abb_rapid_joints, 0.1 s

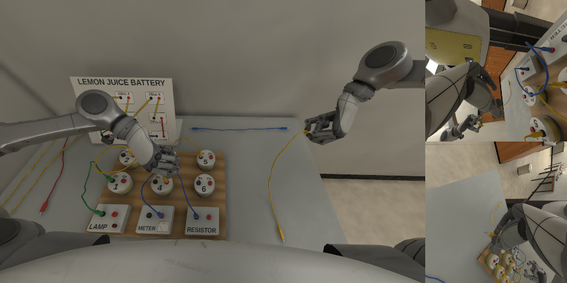R joints 94 89 -112 107 -44 73 -6, 460 -294 225, 24 59 -77, -93 -9 -36, 0, tips 18 40 122, 19 61 123, 7 49 68, -11 47 61. L joints 40 75 -54 129 -49 55 50, 340 114 217, 21 -67 -71, 90 41 -12, 13, tips 16 -30 122, 18 -71 124, 7 -47 80, -11 -43 72. Torso joints 777. Base. Camera 128 3 616, 59 2 -81, 4 -100 0
T_ROB_R: MoveAbsJ [94.4,88.5,-112.0,107.1,-43.9,73.4,-6.1], vmax, fine, tool0;
T_ROB_R: g_MoveTo 0.0;
T_ROB_R: Set_thumb [18.0,40.4,122.0];
T_ROB_R: Set_index [19.2,61.2,123.0];
T_ROB_R: Set_middle [7.0,48.9,68.2];
T_ROB_R: Set_ring [-11.2,46.5,60.5];
T_ROB_L: MoveAbsJ [39.7,74.8,-54.3,129.4,-48.5,55.0,50.0], vmax, fine, tool0;
T_ROB_L: g_MoveTo 12.5;
T_ROB_L: Set_thumb [16.4,-30.3,121.8];
T_ROB_L: Set_index [17.9,-71.2,123.8];
T_ROB_L: Set_middle [6.7,-46.9,79.8];
T_ROB_L: Set_ring [-10.9,-43.4,71.6];
Set_torso [776.7];
Set_base [0.0,0.0,0.0];

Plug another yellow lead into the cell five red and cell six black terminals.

T_ROB_R: MoveAbsJ [93.3,94.8,-112.0,110.1,-37.8,73.6,-5.8], vmax, fine, tool0;
T_ROB_R: Set_thumb [18.0,47.4,118.9];
T_ROB_R: Set_index [20.3,54.5,119.9];
T_ROB_R: Set_middle [7.1,48.9,68.1];
T_ROB_R: Set_ring [-11.1,46.5,60.4];
T_ROB_L: MoveAbsJ [46.6,68.1,-60.1,131.9,-56.3,48.2,63.9], vmax, fine, tool0;
T_ROB_L: g_MoveTo 12.6;
T_ROB_L: Set_thumb [16.7,-30.1,121.8];
T_ROB_L: Set_index [17.9,-71.1,123.8];
T_ROB_L: Set_middle [6.7,-46.9,79.9];
Set_base [0.1,0.0,0.0];
